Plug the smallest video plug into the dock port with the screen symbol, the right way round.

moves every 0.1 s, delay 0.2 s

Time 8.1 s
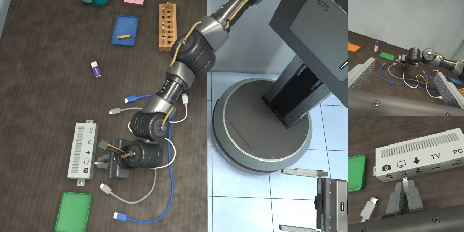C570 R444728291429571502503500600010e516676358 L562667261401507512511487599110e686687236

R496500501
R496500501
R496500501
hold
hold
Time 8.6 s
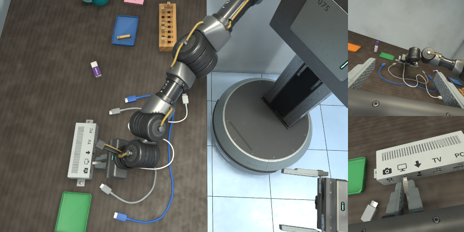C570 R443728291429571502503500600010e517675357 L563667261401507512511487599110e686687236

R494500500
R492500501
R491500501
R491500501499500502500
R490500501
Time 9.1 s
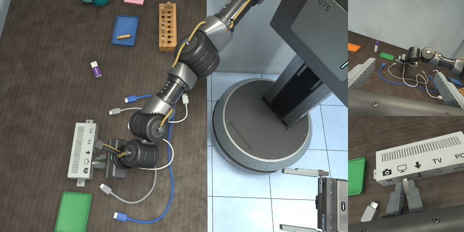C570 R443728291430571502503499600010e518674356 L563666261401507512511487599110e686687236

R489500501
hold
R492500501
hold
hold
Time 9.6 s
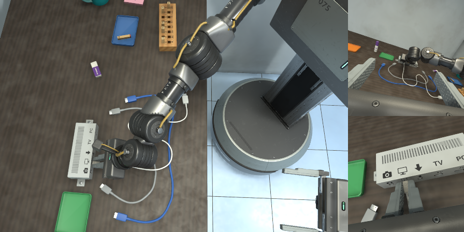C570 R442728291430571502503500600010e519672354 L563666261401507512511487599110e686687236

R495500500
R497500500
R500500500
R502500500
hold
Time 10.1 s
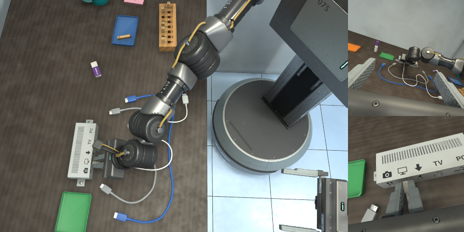C570 R442728291429571502503500600010e518673355 L562667261401507512511487599110e686687236

hold
hold
R501500500501500499530
hold
R500499500
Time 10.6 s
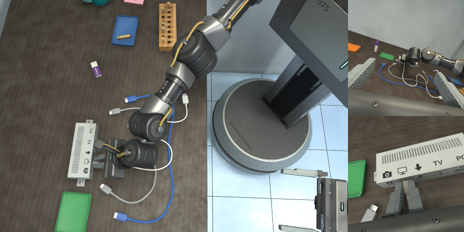C570 R442728291428570502503500600010e517675357 L562667261401507512511487599110e686687236

hold
hold
R500499500
R505490500
R511479500
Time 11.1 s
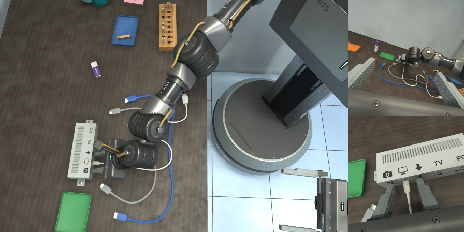C570 R442728291429570502503500600040e518673356 L562667261401507512511487599110e686687236

R518468500499500498500
R525461500499500495500e493506510
R531457499499500492500
R533460499500500490500
R525469499500501492500
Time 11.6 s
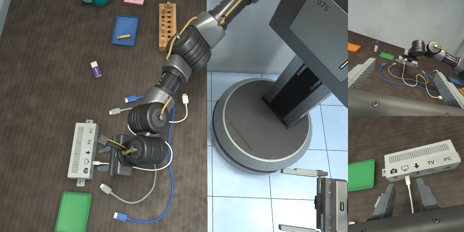C570 R450714291432573501503501600040e513675361 L562667261401507512511487599110e686687236

R517479500500501495500
R509490501501501497500
hold
hold
R500500500500500500500
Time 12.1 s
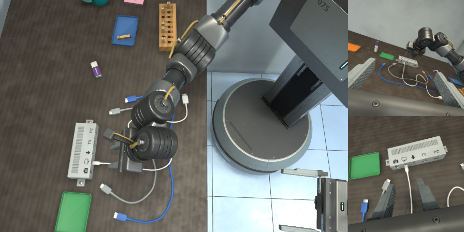C570 R460702291440580502503500600040e516676359 L562667261401507512511487599110e686687236

hold
hold
hold
hold
hold
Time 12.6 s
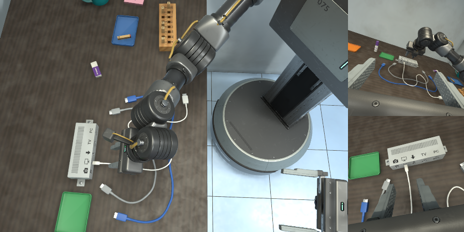C570 R460702291440580502503500600040e516676359 L562667261401507512511487599110e686687236

hold
hold
hold
hold
hold
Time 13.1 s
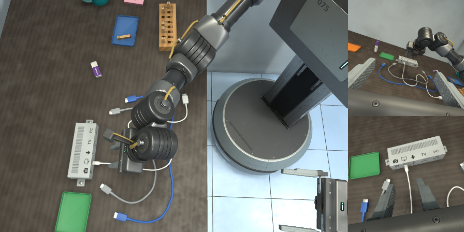C570 R460702291440580502503500600040e516676359 L562667261401507512511487599110e686687236

done
